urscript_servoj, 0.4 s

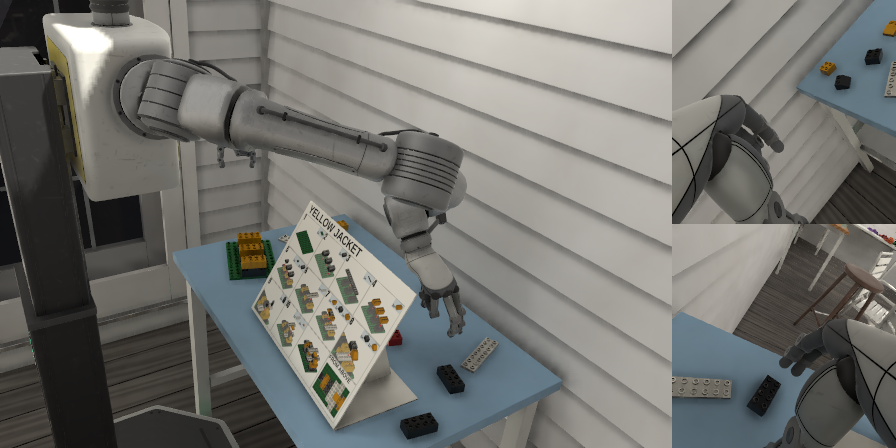R joints 63 61 -89 93 -126 89 -25, 557 -399 871, 16 -1 -99, -12 -99 0, 85, tips 10 0 133, 26 102 135, 7 102 135, -11 43 71. L joints -12 55 0 120 53 -59 1, 474 470 901, 0 0 -100, -94 33 0, 49, tips 11 -6 134, 16 -95 135, 7 -47 80, -11 -44 71. Torso joints 822. Base. Camera -170 -1097 1572, 49 74 -46, 85 -52 6
servoj([1.0956, 1.0612, -1.5447, 1.6266, -2.2011, 1.5464, -0.4396]) # right
rq_move(46) # right
set_thumb([0.010, 0.000, 0.133]) # right
set_index([0.026, 0.102, 0.135]) # right
set_middle([0.007, 0.102, 0.135]) # right
set_ring([-0.011, 0.043, 0.071]) # right
servoj([-0.2131, 0.9518, 0.0045, 2.0908, 0.9245, -1.0266, 0.0219]) # left
rq_move(134) # left
set_thumb([0.011, -0.006, 0.134]) # left
set_index([0.016, -0.095, 0.135]) # left
set_middle([0.007, -0.047, 0.080]) # left
set_ring([-0.011, -0.044, 0.071]) # left
set_torso([0.822])
set_base([0.000, 0.000, 0.0000])

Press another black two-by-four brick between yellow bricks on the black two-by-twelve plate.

servoj([1.0106, 1.0713, -1.5442, 1.4750, -2.2088, 1.4488, -0.4353]) # right
set_thumb([0.010, 0.001, 0.133]) # right
servoj([-0.2119, 0.9517, 0.0036, 2.0896, 0.9239, -1.0271, 0.0219]) # left
rq_move(132) # left
set_middle([0.007, -0.047, 0.079]) # left
set_ring([-0.011, -0.043, 0.070]) # left
set_base([0.000, 0.000, -0.0001])
